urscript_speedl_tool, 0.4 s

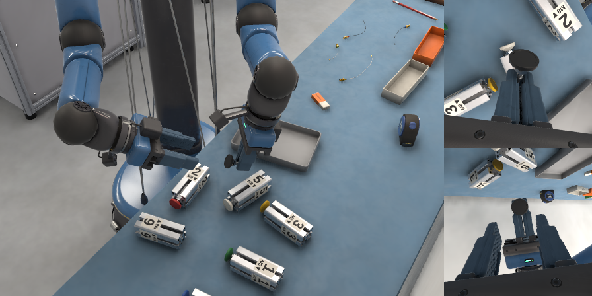R -67 686 632, 86 50 14, -16 -1 99, 44. L 43 738 653, -22 97 -3, -15 -1 99, 6. Camera 870, 0 73 69, 100 0 0

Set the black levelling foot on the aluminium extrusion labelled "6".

speedl(in_tool([0.003, 0.001, 0.167, -0.01, 0.00, 0.00]), a=5) # right
rq_move(136) # right
speedl(in_tool([0.016, -0.007, 0.004, 0.00, 0.00, -0.01]), a=5) # left
rq_move(255) # left
